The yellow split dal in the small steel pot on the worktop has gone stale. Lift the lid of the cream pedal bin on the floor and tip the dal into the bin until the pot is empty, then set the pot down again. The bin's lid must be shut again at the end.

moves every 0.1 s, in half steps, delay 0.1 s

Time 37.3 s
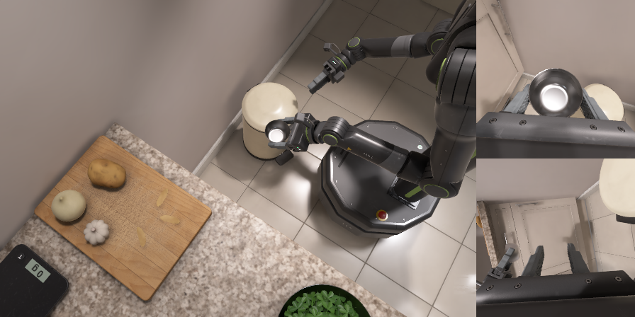C569 R558787432425534444528594520040e651723437 L522762377428564527535500594078e625719327

R501460501e499460501 L501460499e499460499
R503458500e500460500 L503460500e499460499
R501458499e500460500 L503458500e500460500
R501458499e500460500 L503456500e500460500
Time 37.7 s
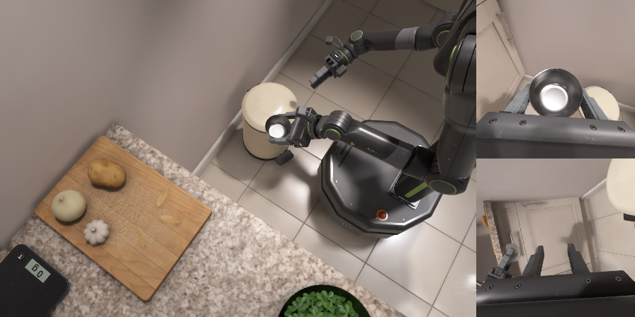C569 R558778432425534444528594520040e651714437 L522753377428564527536500593078e625710327

R501460499e499460501 L503458500e499460499
R503460500e497460503 L501460501e497460500
R501460501e497458503 L501460501e497460500
R501458501e499458501 L503458500e499460499
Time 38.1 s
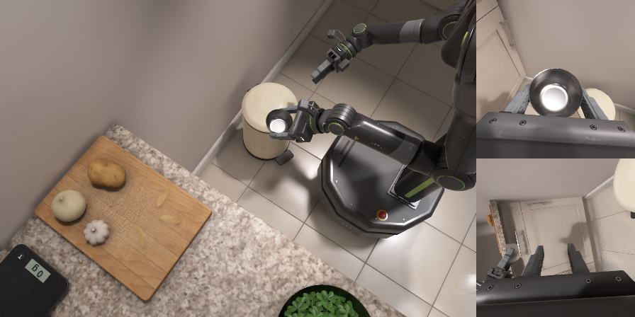C569 R558769432425534444528594520040e651705438 L522744377428564527536500593078e625701327

R501458499e499460501 L503458500e499460499
R501458499e500460500 L501458499e499460499
R501458499e499460501 L501458499e497460500
R501460501e497460503 L503460500e497460500
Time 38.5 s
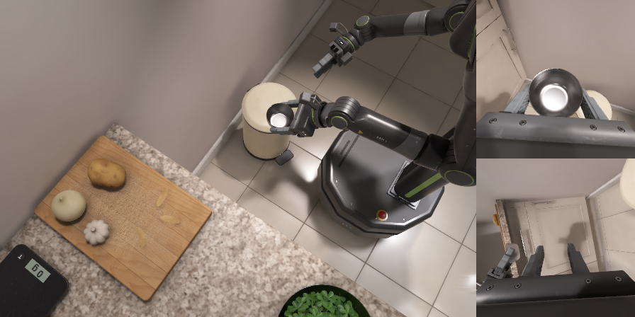C569 R557760432425534444528594520040e651696437 L522735377428564527535500594078e625692327

R503464500e494460505 L501464501e499460501
R503470500e493458510 L501470501e499460501
R501478501e493470507 L503476500e497470500
R501484501e497482503 L503482500e499484499
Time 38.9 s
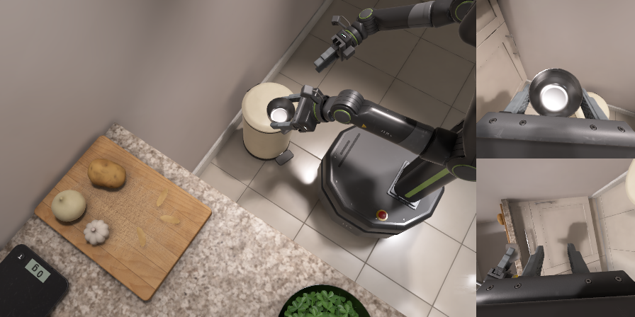C569 R558753432425534444528594520040e650688439 L522728377428564527535500594078e624684327

R503490500e501492499 L503490500e499492499
hold
R501496499
hold
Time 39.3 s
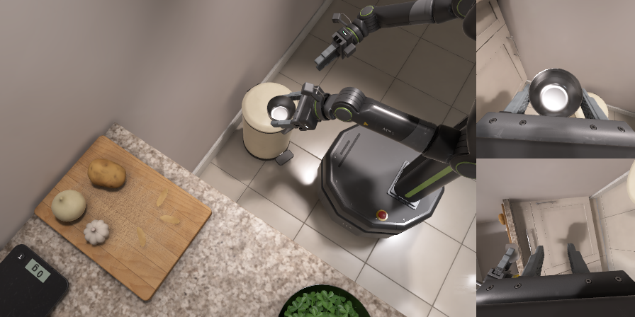C569 R557752432425534444528594520040e650687439 L522727377428564527535500594078e625683327

hold
L496488484
L490478469500498500500
L485468451500494500500
L479462437500492500500
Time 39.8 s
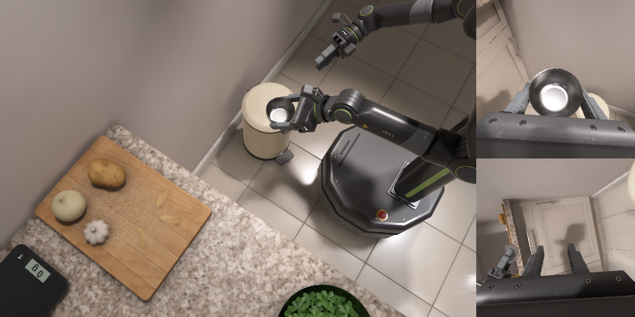C569 R557752432425534444528594520040e650687439 L520724373428564526534500594078e622682320

L474458423500490500500
L470456416500490500500
L469456411499490501500
L467458410499488501500
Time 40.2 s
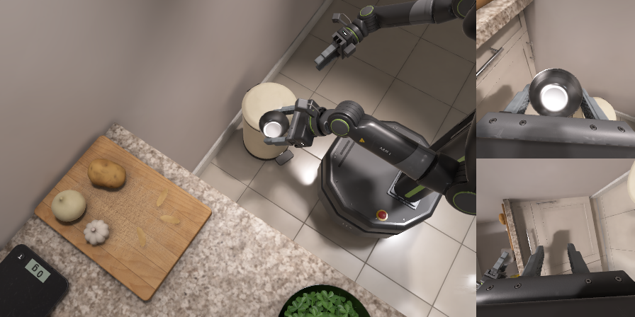C569 R557752432425534444528594520040e650687439 L514715355427564521528500596078e611673297

L467462410501488501500
L466464411501488501500
L466468408499488501500
L465470407499486501500
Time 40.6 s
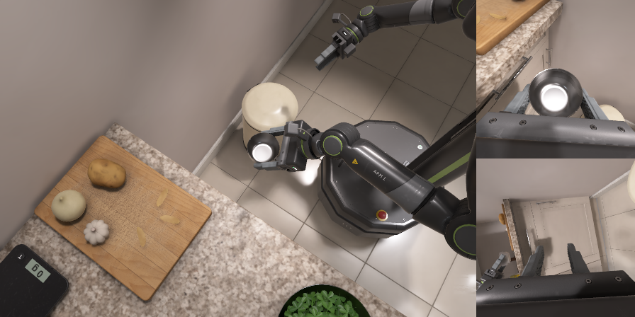C569 R557752432425534444528594520040e650687439 L506707335425564515519499598078e598655277

L463474408499486501500
L462478407500486500500
L462482407500486500500
L462486407499486501500
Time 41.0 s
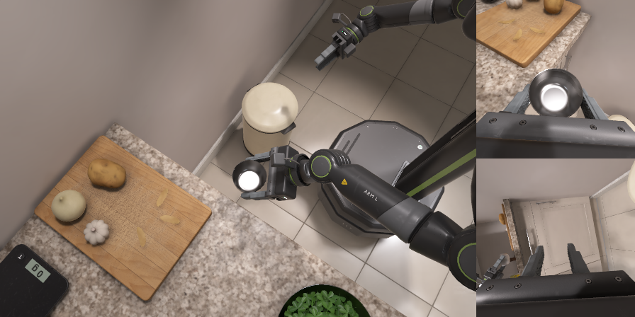C569 R557752432425534444528594520040e650687439 L497703315424564507509499600078e587634266

L460492405499484501500
L460496405500482500500
L460504405500480500500
L459514410499478501500
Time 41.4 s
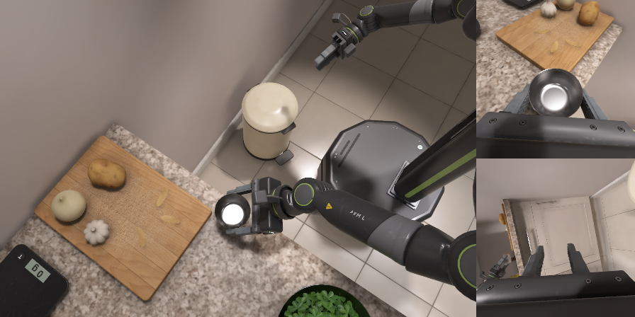C569 R557752432425534444528594520040e650687439 L487702294424564498496500600078e581625264

L463526425499480501500
L471532443500482500500
L483532467
L490526487
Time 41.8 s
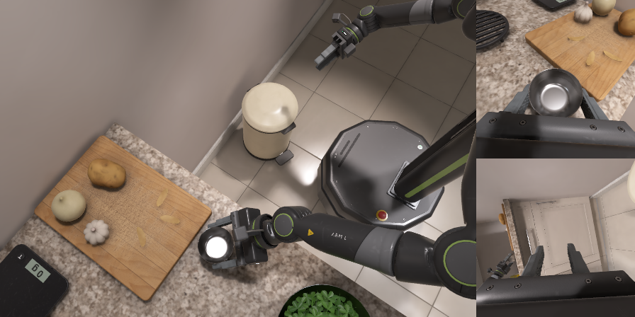C569 R557752432425534444528594520040e650687439 L479708278425564487482500598078e580634268

hold
L503502500
L504498502
hold
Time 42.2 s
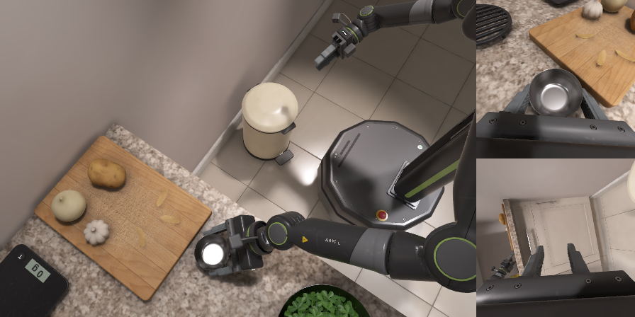C569 R557752432425534444528594520040e650687439 L478711277425564487482500598078e580637269

hold
hold
L504496502
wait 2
L501496501500498500519
hold
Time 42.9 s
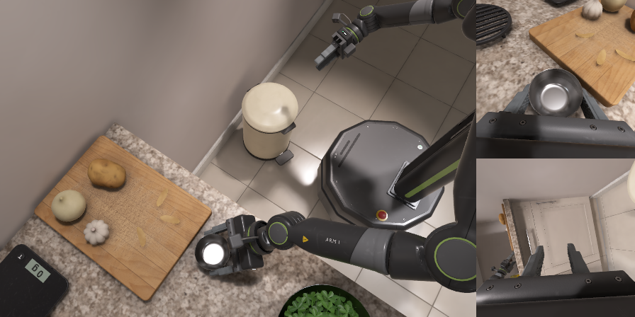C569 R557752432425534444528594520040e650687439 L478711277425564486482500598078e580637269

hold
hold
hold
hold
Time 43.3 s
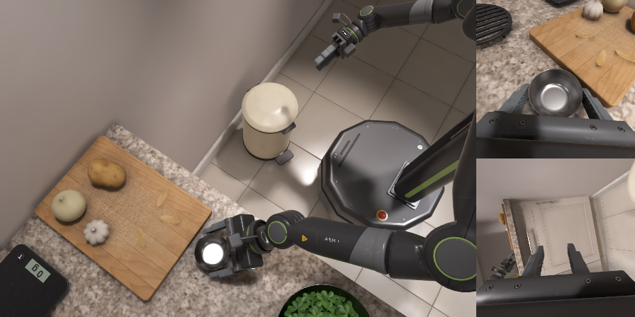C569 R557752432425534444528594520040e650687439 L478711277425564486482500598097e579637269

L506494500
L518482502
L534468507
L548452507
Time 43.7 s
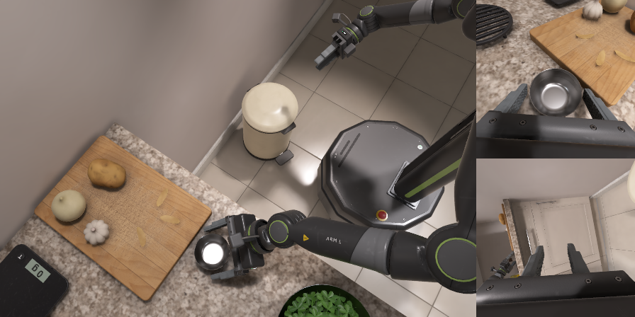C569 R557752432425534444528594520040e650687439 L480709278425564486481500598097e581631267

L555438509
L552432509
L546434508
L535446508
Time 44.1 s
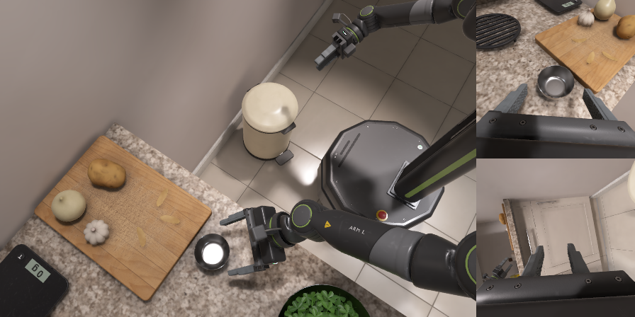C569 R558752432425534444528594520040e650687439 L491696279425564486482500598097e576605262

L522460506
L511476503
hold
L504496499
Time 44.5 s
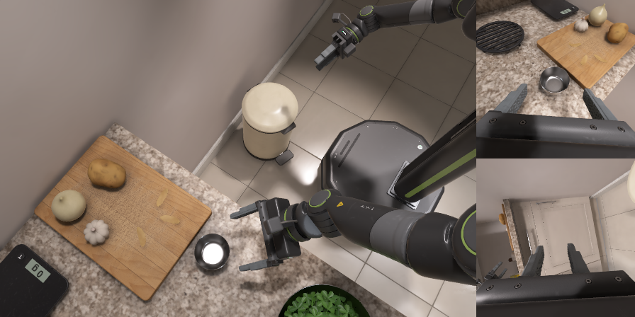C569 R557752432425534444528594520040e650687439 L495689281425565486482500598097e568592266

hold
hold
hold
hold
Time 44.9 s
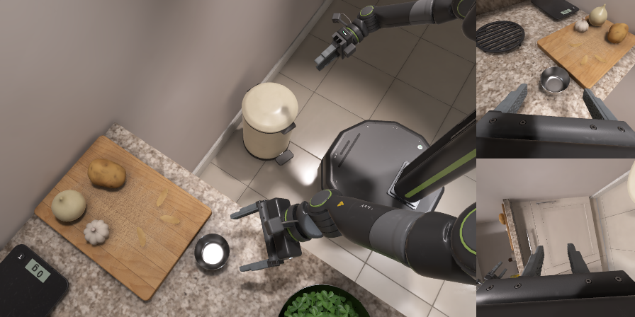C569 R557752432425534444528594520040e650687439 L495689281425564486482500598097e568592266

hold
hold
hold
hold
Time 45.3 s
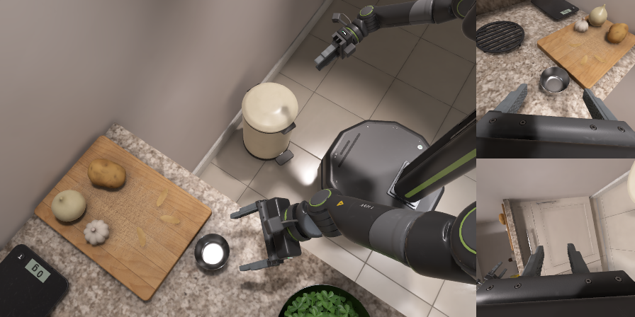C569 R557752432425534444528594520040e650687439 L495689281425564486482500598097e568592266

hold
hold
hold
hold
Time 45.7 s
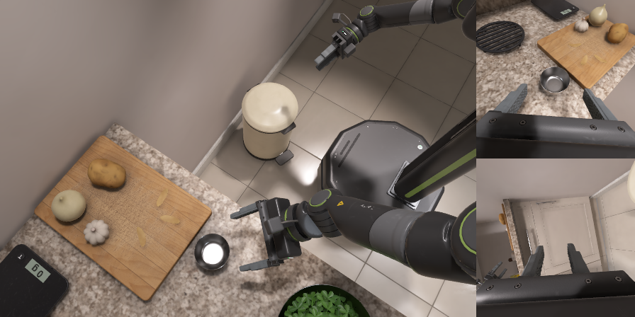C569 R557752432425534444528594520040e650687439 L495689281425564486482500598097e568592266

done
